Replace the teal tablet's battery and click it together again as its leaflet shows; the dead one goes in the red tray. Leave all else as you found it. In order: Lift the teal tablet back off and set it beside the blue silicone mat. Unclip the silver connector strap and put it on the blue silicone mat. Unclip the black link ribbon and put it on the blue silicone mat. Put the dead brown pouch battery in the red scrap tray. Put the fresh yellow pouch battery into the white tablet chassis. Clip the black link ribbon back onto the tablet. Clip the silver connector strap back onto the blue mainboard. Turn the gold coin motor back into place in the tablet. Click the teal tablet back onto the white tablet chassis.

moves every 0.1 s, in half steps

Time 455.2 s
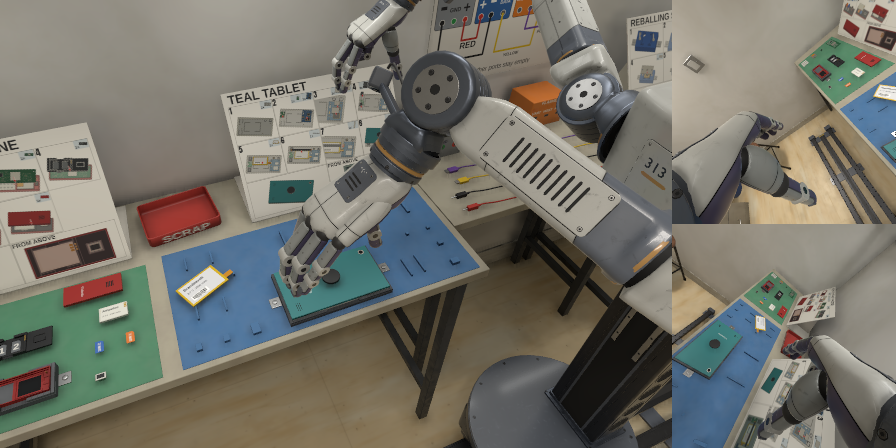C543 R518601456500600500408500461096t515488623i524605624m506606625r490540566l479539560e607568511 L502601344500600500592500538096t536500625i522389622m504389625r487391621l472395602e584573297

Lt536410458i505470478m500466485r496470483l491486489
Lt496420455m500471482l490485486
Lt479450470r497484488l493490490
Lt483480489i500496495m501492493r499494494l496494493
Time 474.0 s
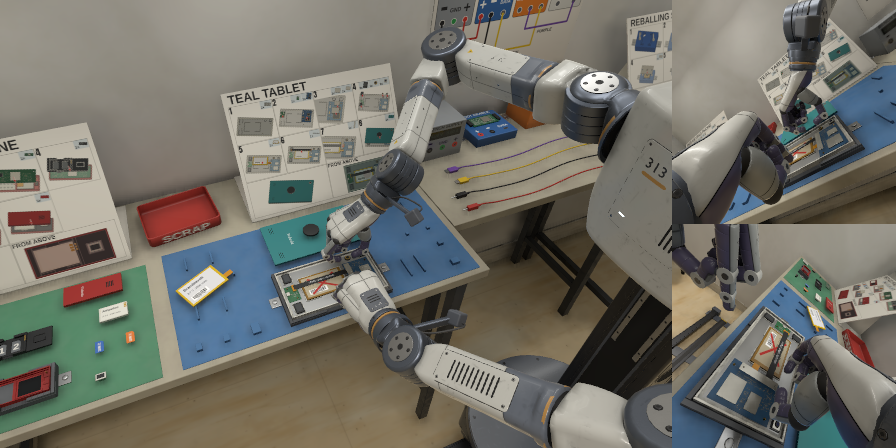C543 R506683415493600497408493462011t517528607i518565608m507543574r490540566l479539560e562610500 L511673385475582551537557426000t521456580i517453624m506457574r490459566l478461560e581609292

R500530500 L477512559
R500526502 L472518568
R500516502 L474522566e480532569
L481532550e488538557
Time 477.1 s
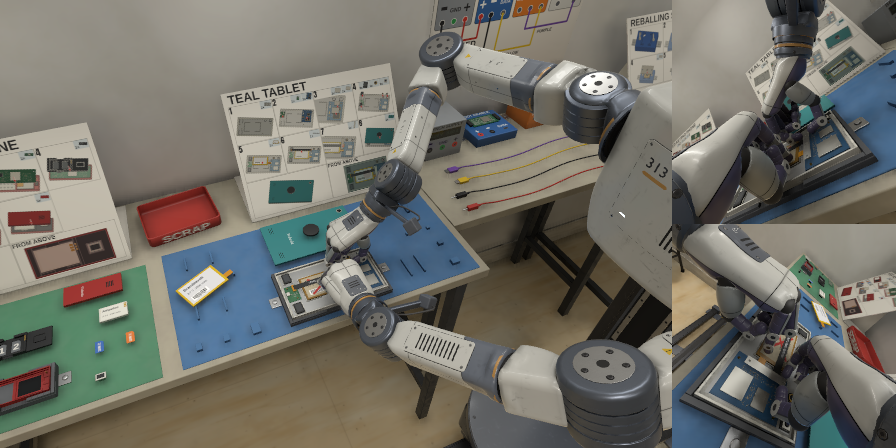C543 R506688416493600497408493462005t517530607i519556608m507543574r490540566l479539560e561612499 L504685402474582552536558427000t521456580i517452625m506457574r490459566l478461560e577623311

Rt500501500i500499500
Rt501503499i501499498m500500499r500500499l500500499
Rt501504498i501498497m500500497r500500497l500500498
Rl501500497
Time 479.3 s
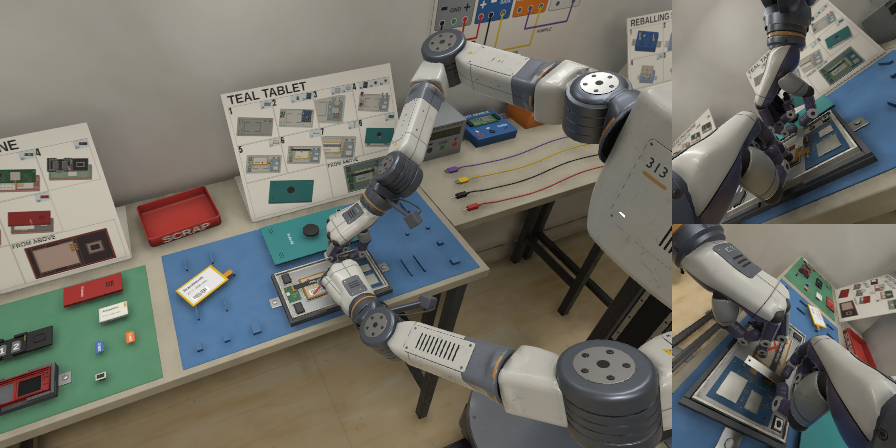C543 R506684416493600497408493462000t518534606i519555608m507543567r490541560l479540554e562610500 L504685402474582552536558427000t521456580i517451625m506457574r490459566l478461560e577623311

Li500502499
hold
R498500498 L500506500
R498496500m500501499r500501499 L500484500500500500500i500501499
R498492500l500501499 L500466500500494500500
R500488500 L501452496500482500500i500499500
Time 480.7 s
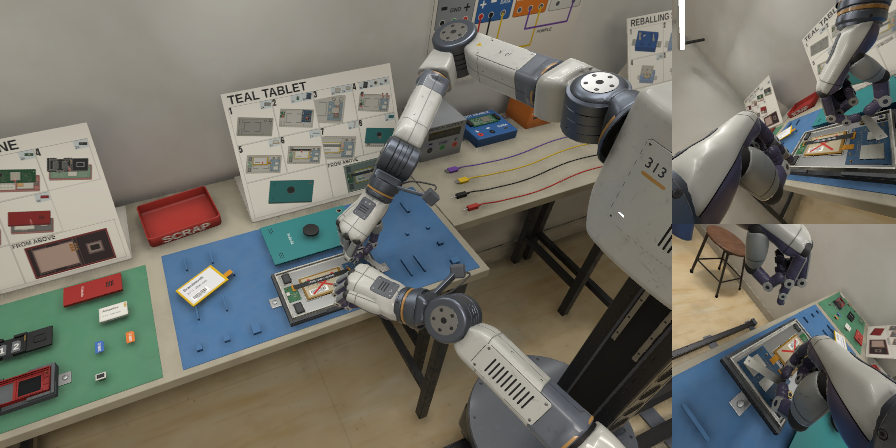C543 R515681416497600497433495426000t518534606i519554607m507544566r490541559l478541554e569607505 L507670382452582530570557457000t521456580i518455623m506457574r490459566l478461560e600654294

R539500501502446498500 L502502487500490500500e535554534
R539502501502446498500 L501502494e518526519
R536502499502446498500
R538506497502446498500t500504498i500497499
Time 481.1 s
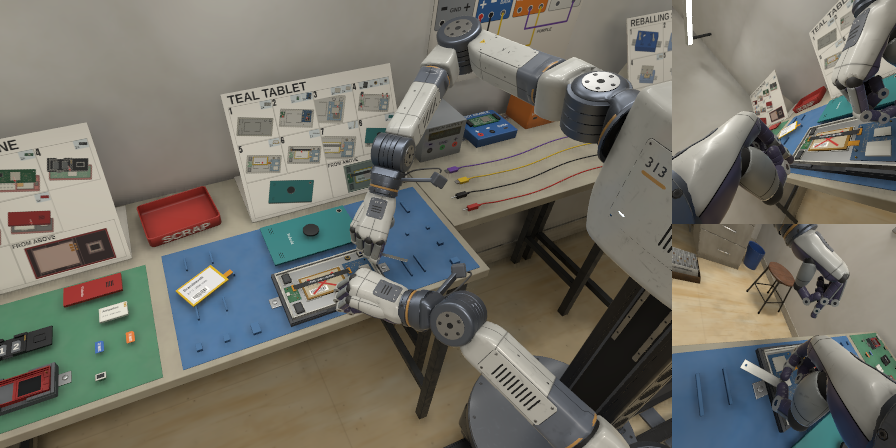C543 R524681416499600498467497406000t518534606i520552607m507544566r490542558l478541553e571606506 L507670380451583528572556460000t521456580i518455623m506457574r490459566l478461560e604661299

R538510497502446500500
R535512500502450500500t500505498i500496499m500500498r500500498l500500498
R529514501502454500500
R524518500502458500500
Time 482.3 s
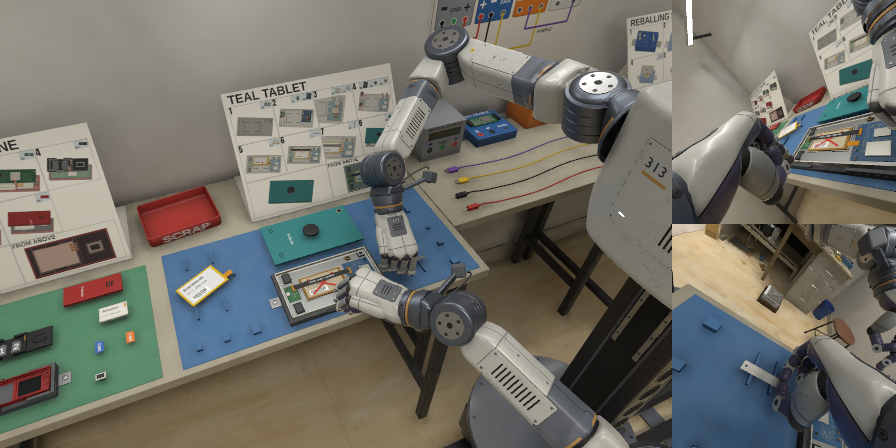C543 R536690416500600500529500404000t518535606i520551607m507545563r490543556l478542551e564609502 L507671380451582528572557460000t521456580i518455623m506457574r490459566l478461560e604661299

hold
Rt500505498m500499501r500500501l501499501
Rt500502499i500501500m500499503r500498502l501498502
R500502502t500497500i499508501m499500506r500497504l500499502
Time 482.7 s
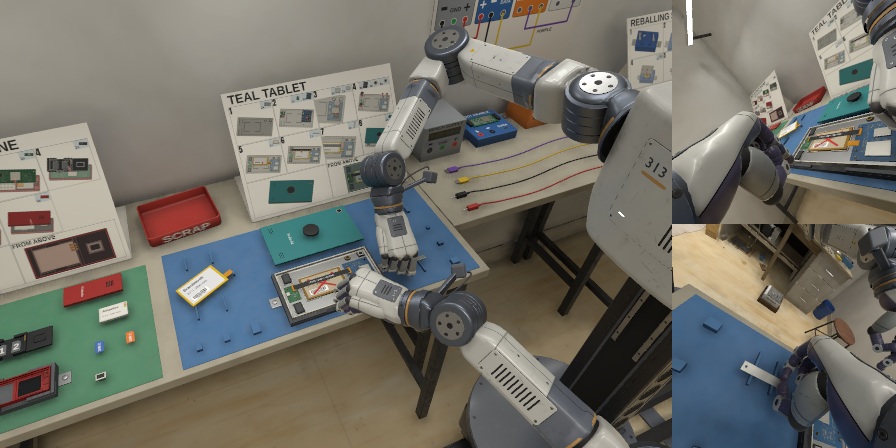C543 R536690416500600500529500404000t517535606i520551607m507544565r490542558l479541552e564609502 L507671380451582528572557460000t521456580i518455623m506457574r490459566l478461560e604661299

Rt500494501i498513501m499500506r500499505l500499504
R500500500t500493501i498513501m500500506r500499504l500499503
Rt500493501l501498504
Rt500494501i499503500m500500502r500500502l501498503
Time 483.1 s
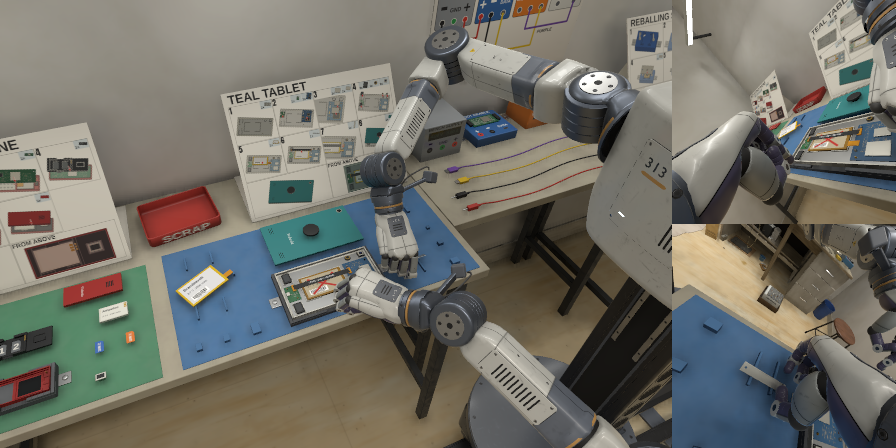C543 R536690416500600500529500404010t517529606i518565608m507544572r490540562l479539557e564609502 L507671380451582528572557460000t521456580i518455623m506457574r490459566l478461560e604661299

Rm500499503r500500502
Rr500500502l500500502
R500500500r500500502
Rr500500502
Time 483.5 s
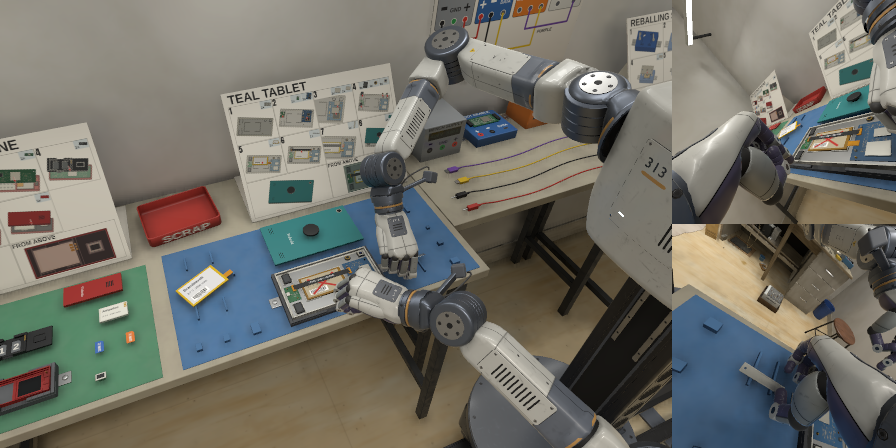C543 R536690416500600500529500404012t517527606i517565608m506543574r490540565l479538559e565609502 L507671380451582528572557460000t521456580i518455623m506457574r490459566l478461560e604661299

Rt500499501l500501501
Rt500500501
hold
R502500500
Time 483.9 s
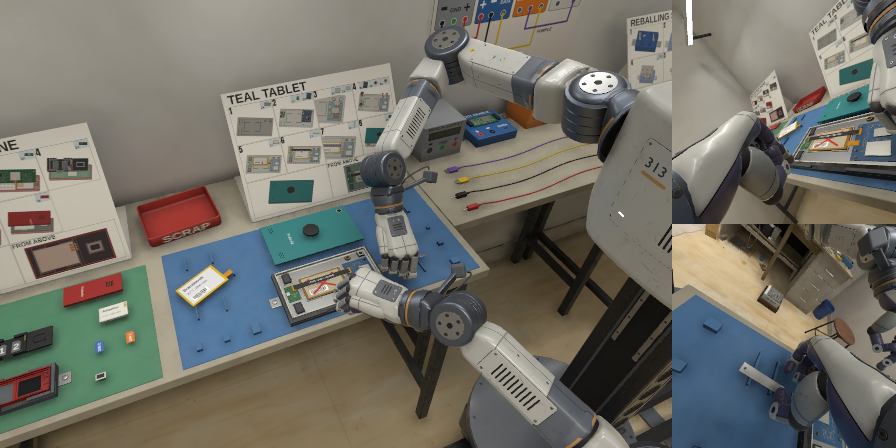C543 R536690416500600500529500404012t518527607i517565608m506543574r490540566l478539560e565609502 L507671380451582528572557460000t521456580i518455623m506457574r490459566l478461560e604661299

Rt500501500
R502500500
hold
hold
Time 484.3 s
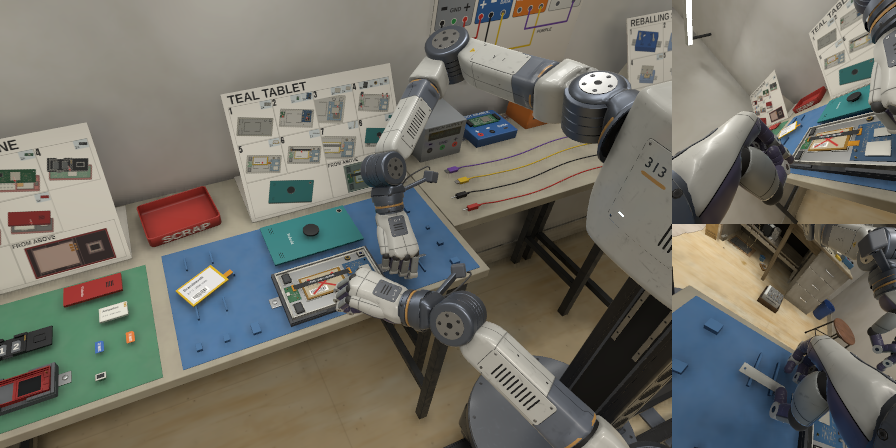C543 R537690416500600500529500404011t517528607i517565608m506543574r490540566l478539560e565609502 L507671380451582528572557460000t521456580i518455623m506457574r490459566l478461560e604661299

hold
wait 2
Rt500501499
hold
Rt500501499
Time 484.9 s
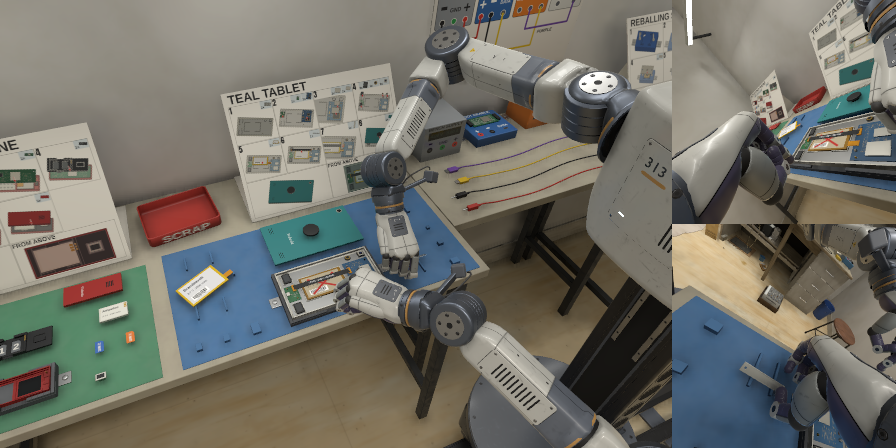C543 R537690416500600500529500404011t517529606i517565608m506543574r490540566l478539560e565609502 L507671380451582528572557460000t521456580i518455623m506457574r490459566l478461560e604661299

hold
hold
hold
R501498494
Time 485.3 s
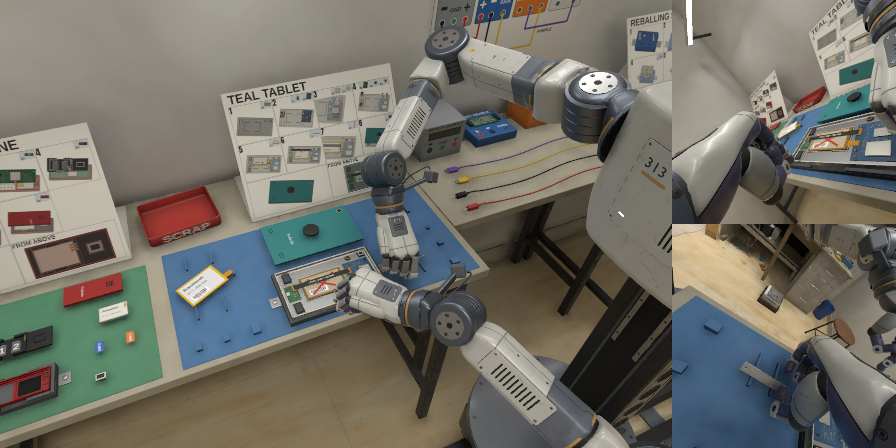C543 R537690416500600500529500404010t517529606i517565608m506543574r490540566l478539560e565609502 L507671380451582528572557460000t521456580i518455623m506457574r490459566l478461560e604661299

R504498487
R503500485t500500501
R504504489
R503506495e493496495
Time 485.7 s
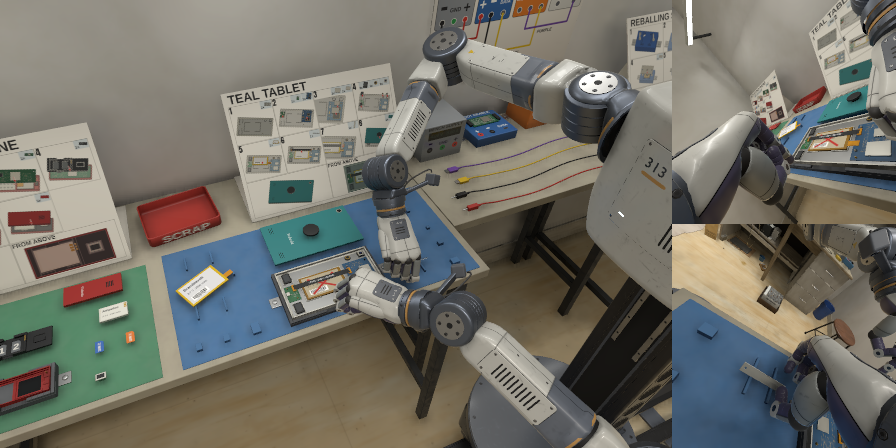C543 R537690413500600500529500404010t517529606i517565608m506543574r490540566l478539560e563610501 L507671380451582528572557460000t521456580i518455623m506457574r490459566l478461560e604661299

R502508500
R500508500
R500508502t500499501
R499508504
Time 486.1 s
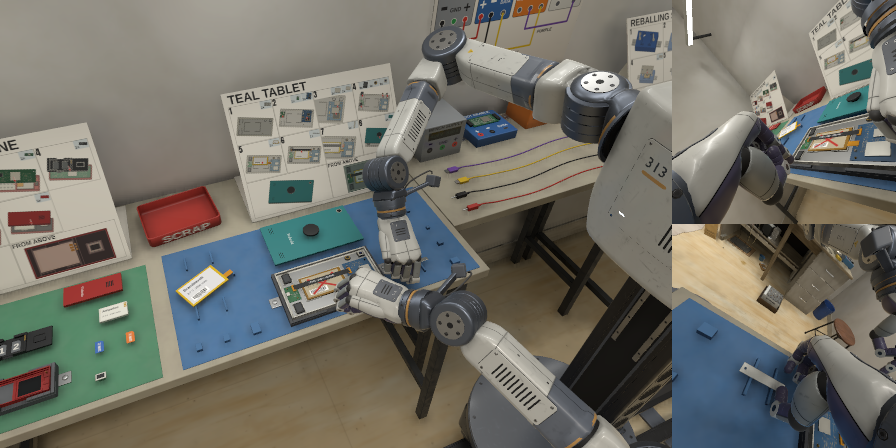C543 R537690413500600500529500404010t517529606i517565608m506543574r490540566l478539560e563609500 L507671380451582528572557460000t521456580i518455623m506457574r490459566l478461560e604661299

R499508506
R500506508
R500506508
R498504509t500497503
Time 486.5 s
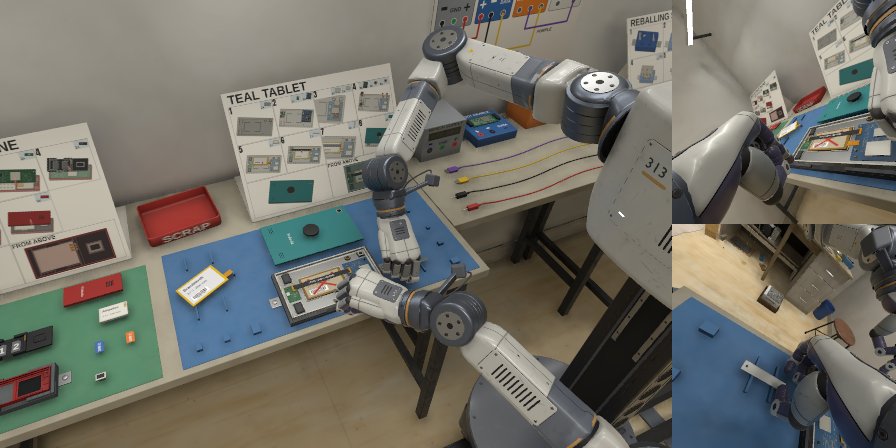C543 R537691414500600500529500404008t518531605i517565608m506543574r490540566l478539560e563609501 L507671380451582528572557460000t521456580i518455623m506457574r490459566l478461560e604661299

R498500509t500495503
hold
hold
Rt500499500
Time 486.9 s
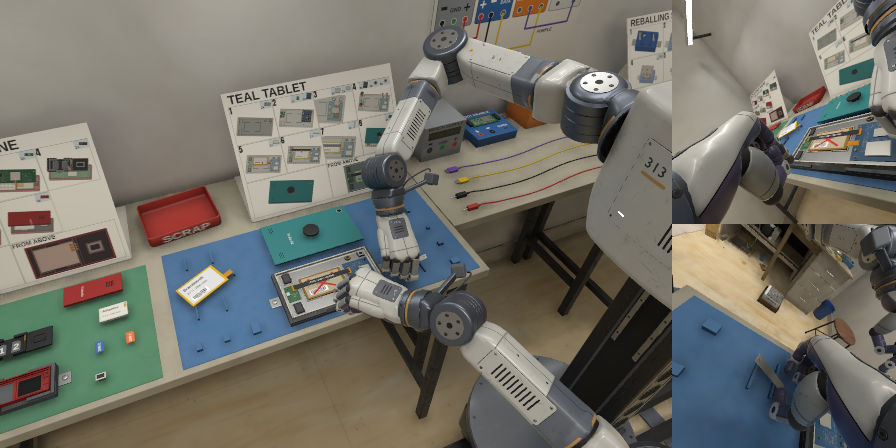C543 R537691415500600500529500404012t517527608i517565608m506543574r490540566l478539560e564609501 L507671381451582528572557460000t521456580i518455623m506457574r490459566l478461560e604661299

Rt500501499
Rt500502499
R499500504
R499500506
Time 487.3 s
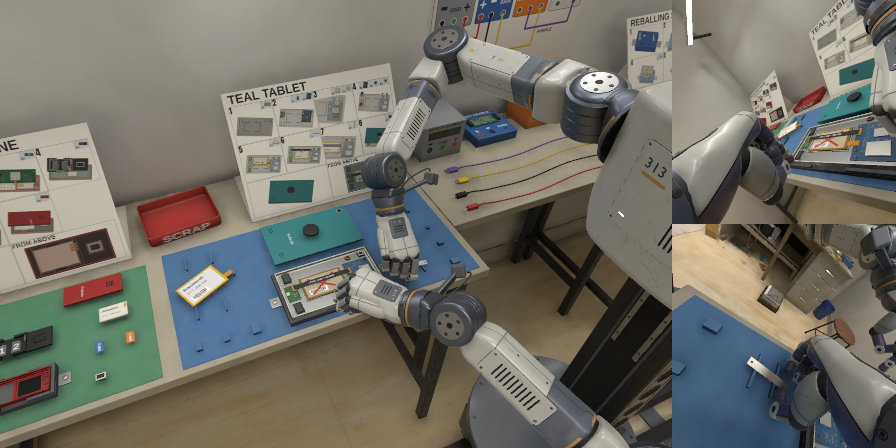C543 R537691415500600500529500404011t517528607i517565608m506543574r490540566l478539560e564609501 L507671380451582528572557460000t521456580i518455623m506457574r490459566l478461560e604661299

R499498506
R499494504
R498488500
R500482498
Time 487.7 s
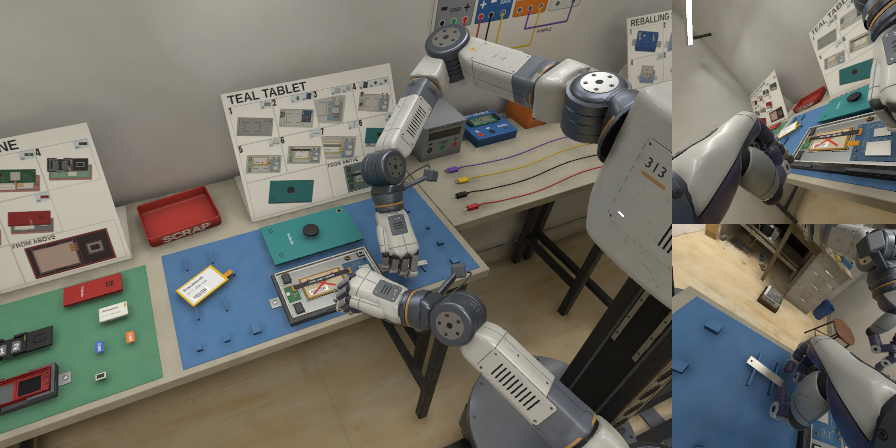C543 R536689416500600500529500404011t517529607i517565608m506543574r490540566l478539560e565608502 L507671380451582528572557460000t521456580i518455623m506457574r490459566l478461560e604661299

R496476499
R487472496
R474472491
R465476488
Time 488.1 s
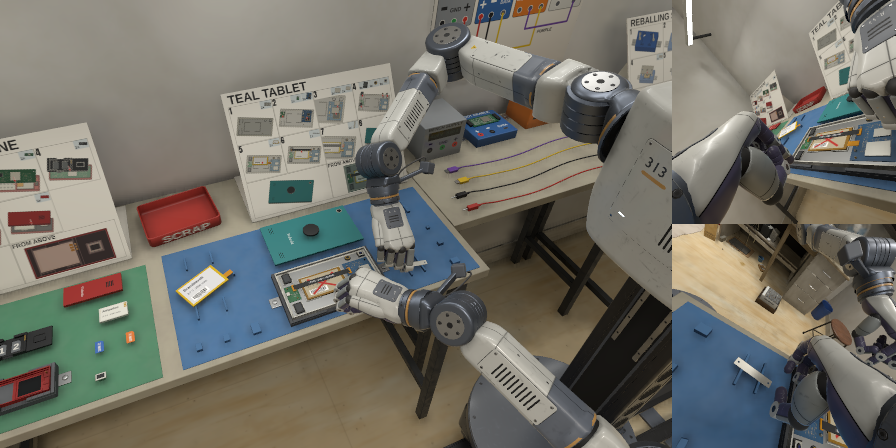C543 R532683415500600500529500404011t517529607i517565608m506543574r490540566l478539560e564608502 L507671380451582528572557460000t521456580i518455623m506457574r490459566l478461560e604661299

R474486493
hold
hold
hold
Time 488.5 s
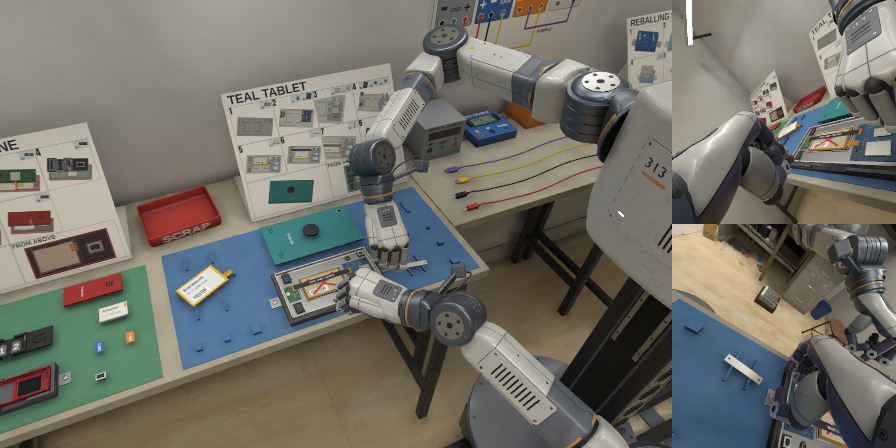C543 R530682414500600500529500404011t517529607i517565608m506543574r490540566l478539560e563608500 L507671381451582528572557460000t521456580i518455623m506457574r490459566l478461560e604661299

hold
R489498498500498500500
R474494493
R453490486500498500500
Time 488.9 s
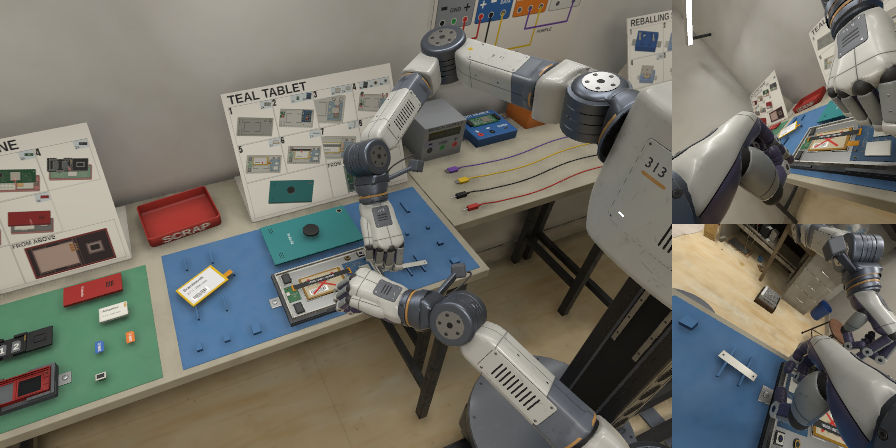C543 R527681413500600500530500405011t517529607i517565608m506543574r490540566l478539560e561608499 L507671380451582528572557460000t521456580i518455623m506457574r490459566l478461560e604661299

R434490482500496500500
R416494477500494500500e448504453
R408498475e442504442
R401498474500496500500e443506435
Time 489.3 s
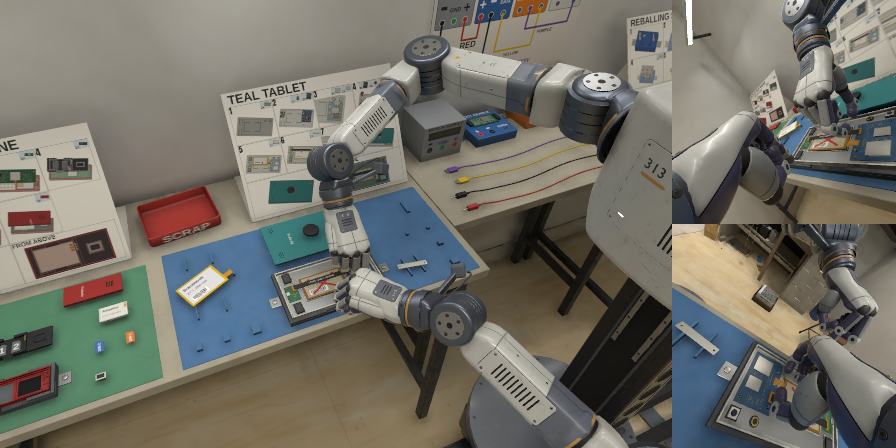C543 R508680408500600500533500406011t517529607i517565608m506543574r490540566l478539560e551609489 L507671380451583528572557460000t521456580i518455623m506457574r490459566l478461560e604662299

R404498475500494500500
R410500474500494502500
R416502475500496502500
R427502481
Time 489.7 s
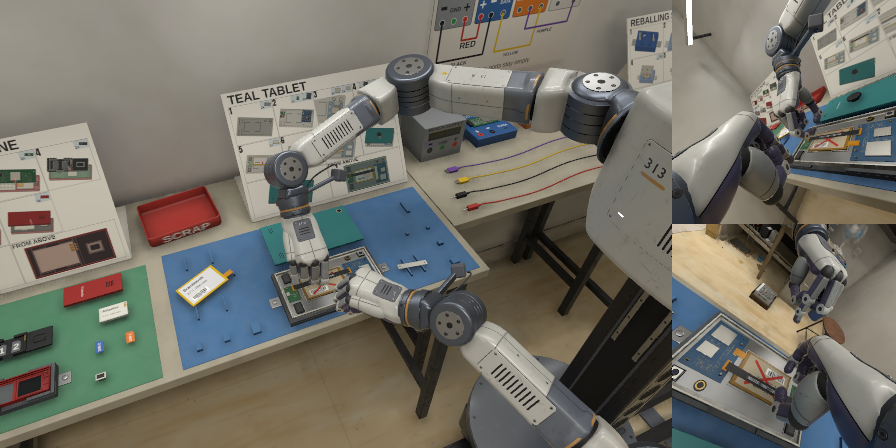C543 R489680402500600499537499407011t517529607i517565608m506543574r490540566l478539560e540612473 L507671380451582528572557460000t521456580i518455623m506457574r490459566l478461560e604661299

R444504486502498500500
R462504491
R477504494500498502500
R489502498
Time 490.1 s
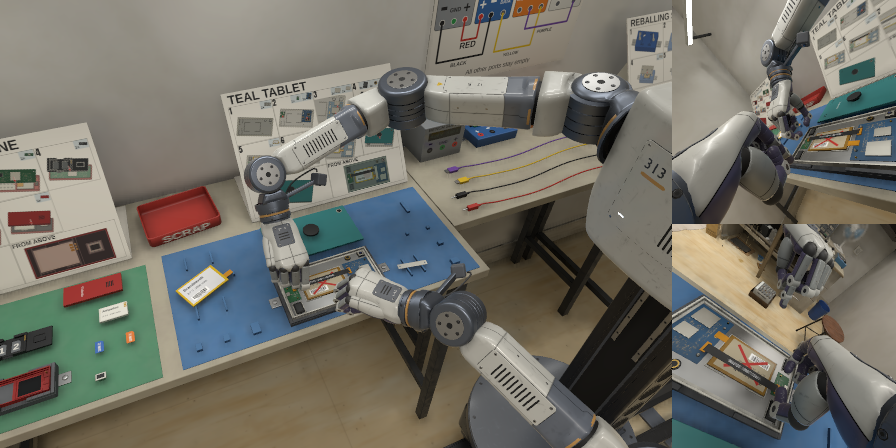C543 R482680400500600500538500408011t517529607i517565608m506543574r490540566l478539560e536614463 L507671380451582528572557460000t521456580i518455623m506457574r490459566l478461560e604661299

hold
hold
hold
R498514500e499498494 L496502511e502510520
R498526500 L490506524e505522546
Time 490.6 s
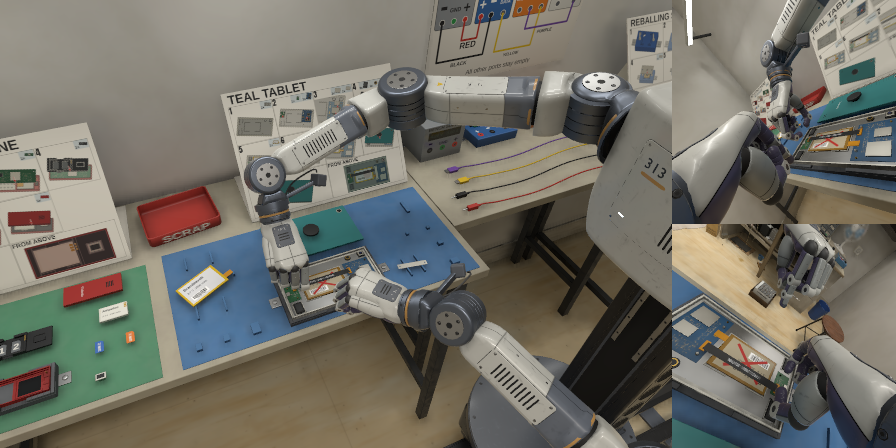C543 R481681400500600500538500408011t517529607i517565608m506543574r490540566l478539560e535614462 L506671381451582528572557460000t521456580i518455623m506457574r490459566l478461560e604662300

R500530500 L484512544e515544591
R500532502 L477516553e526556629
R500524500 L482518544e519536602
R500514500 Le508512543
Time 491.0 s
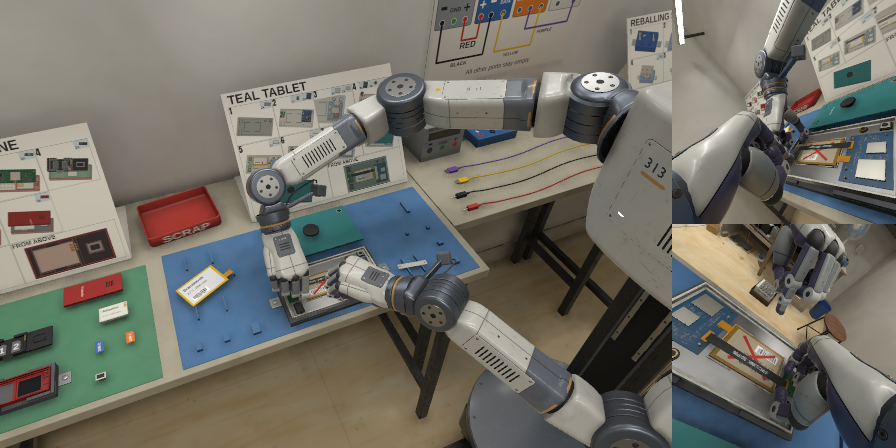C543 R481688400500600500538500408011t517529607i517565608m506543574r490540566l478539560e535617461 L502674391451583528572556460000t521457580i518455623m506457574r490459566l478461560e608671321

R500506498 L498502500
hold
hold
hold
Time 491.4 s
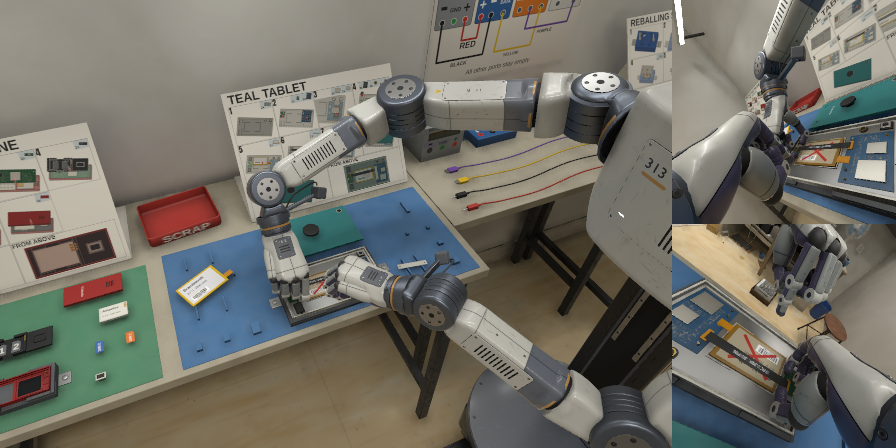C543 R481688400500600500538500408011t518529607i517565608m506543574r490540566l478539560e535617460 L502674391451582528572557460000t521457580i518455623m506457574r490459566l478461560e608671322

L498502511500504500500
L495504519500506500500e482484491
L492512532500510500500e466472484
L489524541500514500500e457462478
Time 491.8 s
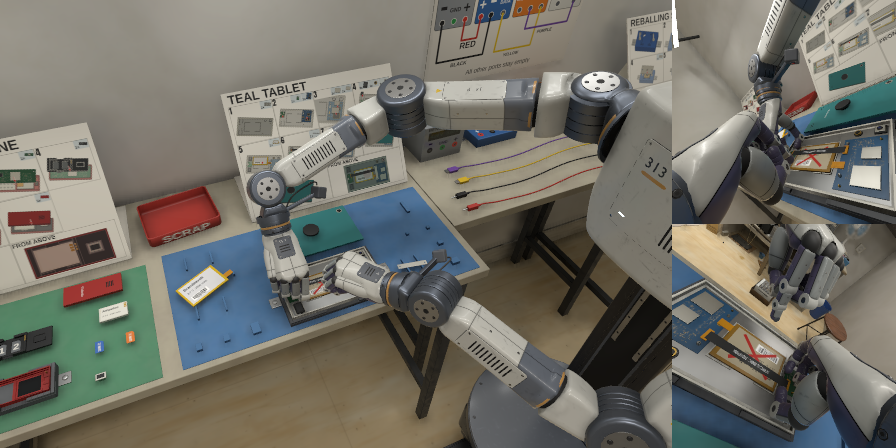C543 R481688400500600500538500408011t518529607i517565608m506543574r490540566l478539560e535617460 L501675395452582530570557457000t521457580i518455623m506457574r490459566l478461560e604668320

L490534534500514500500e459462475
L493536518500512500500e469466475
L497530507500510500500e478474478
L500520500500506500500e486482482
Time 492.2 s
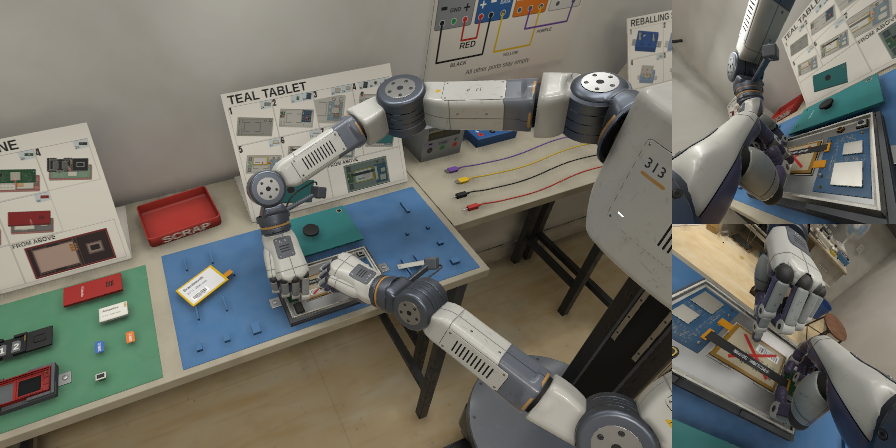C543 R481688400500600500538500408010t518529607i517565608m506543574r490540566l478539560e535617460 L500682400455583534566557450000t521457580i518455623m506457574r490459566l478461560e597661315

L502516498e494490489
L502516498500502500500e497494493
L502516500e497496494
L502518498e499498496
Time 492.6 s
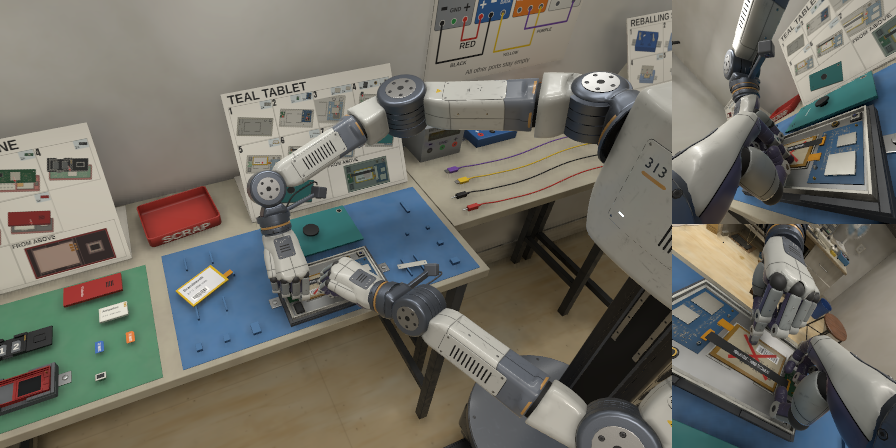C543 R481688400500600500538500408010t518529607i517565608m506543574r490540566l478539560e535617460 L500684400455582535565557449000t521456580i518455624m506457574r490459566l478461560e596659313

L502518498i499499500e502500498
Li499499500
Li499499500
Li499498501
Rt500504500i501495500
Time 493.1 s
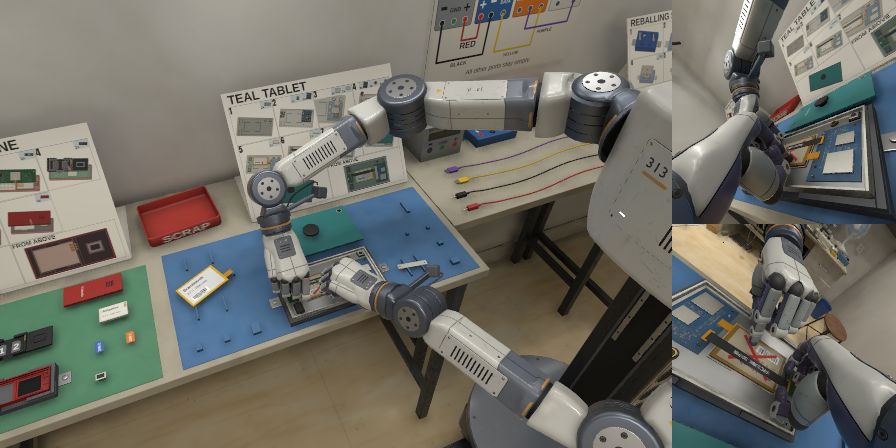C543 R482688400500600500538500408010t518529607i517565608m506543574r490540566l478539560e535617460 L500685400455582535564557449000t521456581i517453624m506457574r490459566l478461560e596659313

Li499498501
Ri501495500
Rt500502500i500495500
Rt500502500i500495500
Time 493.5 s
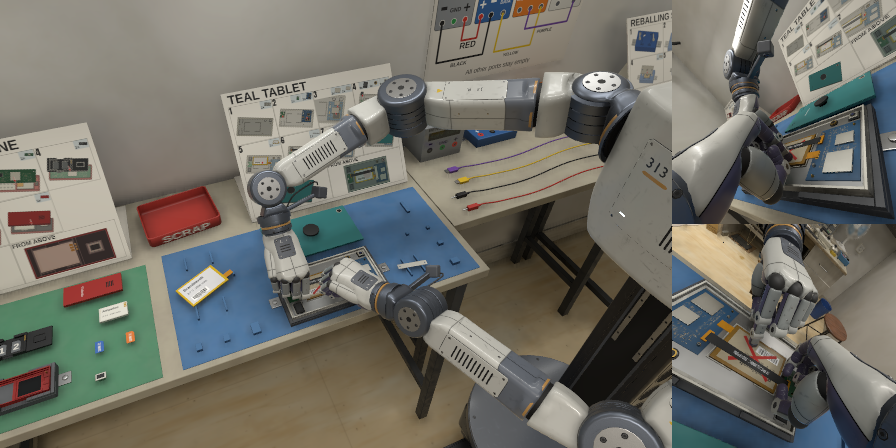C543 R482688400500600500538500408003t518533607i518559608m506543574r490540566l478539560e535617460 L501685400455582535564557449000t521456580i517450625m506457574r490459566l478461560e596659313

Rt500499500i500495500
Rt500497500i501495500
Ri501494499
Rt500502499i500498499 Li500501500
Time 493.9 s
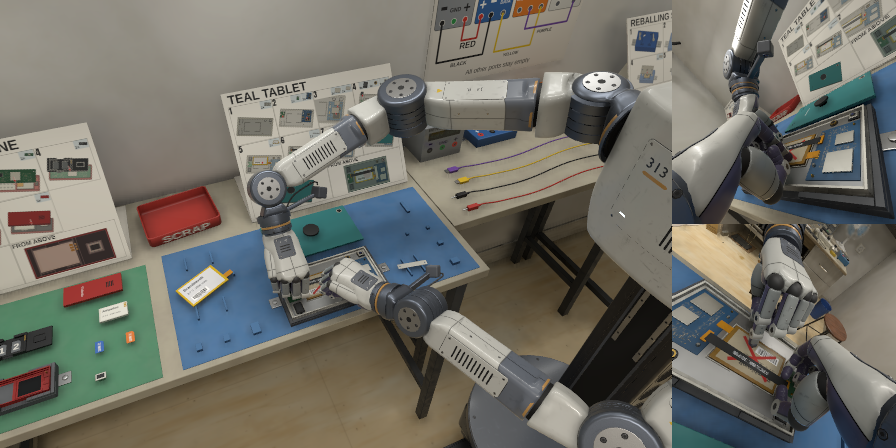C543 R482688400500600500538500408003t517531607i519555609m506543574r490540566l478539560e535617460 L501685400455582535564557449000t521456580i517450625m506457574r490459566l478461560e596659313

Rt500506498i500497497m500500498r500500498l500500498
Rm500500497r500500497 Li500502499
Ri501496498l501500497 Li500502499
Rm500500497r500500497
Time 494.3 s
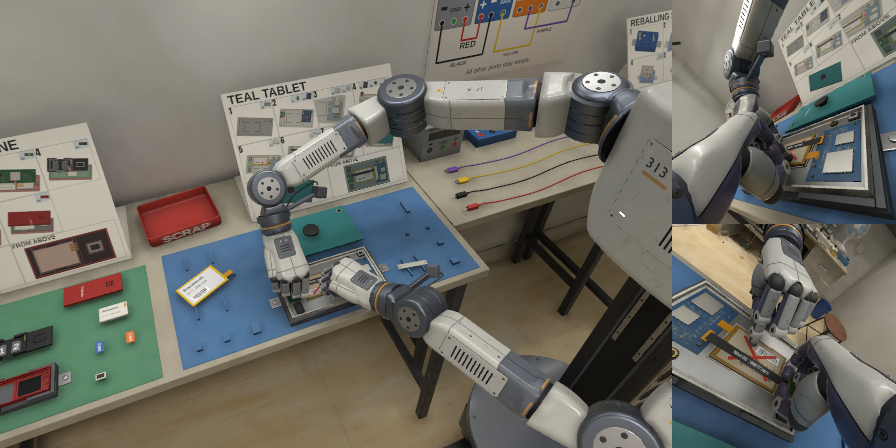C543 R482688400500600500538500408000t517534606i519555608m507543572r490540563l479539557e535617460 L500685400455582535564557449000t521456580i517452624m506457574r490459566l478461560e596659313

Rm500500497l501501498
Rr500501498l500501498 Li500499500
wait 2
R498498500
R498494500
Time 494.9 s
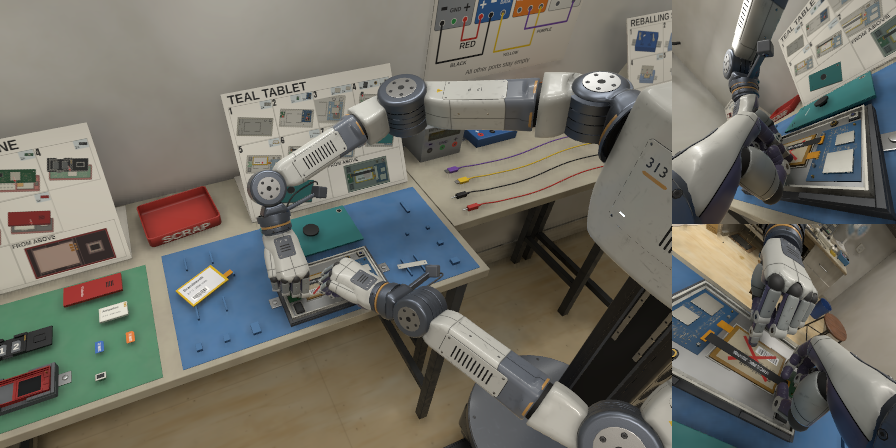C543 R482688400500600500538500407000t518534606i519555608m507543569r491541561l479540555e535617460 L500685400455582535564557449000t521456580i517452624m506457574r490459566l478461560e596659313

R498492500
R498488500t501505498i501494497
R498490500
R498492500
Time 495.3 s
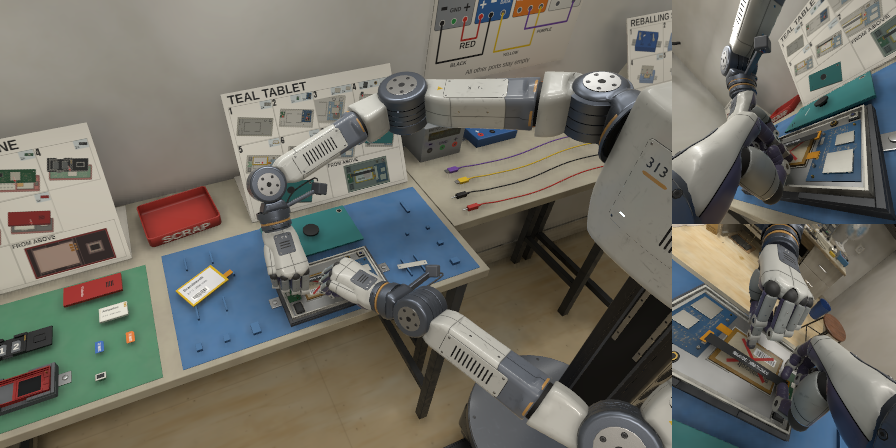C543 R482686400500600500538500408000t518534607i519554609m507543569r491541561l479540555e535616461 L500685400455582535564557449000t521456580i517452624m506457574r490459566l478461560e596659313

R498492500 Li499498500
R498492500
hold
hold
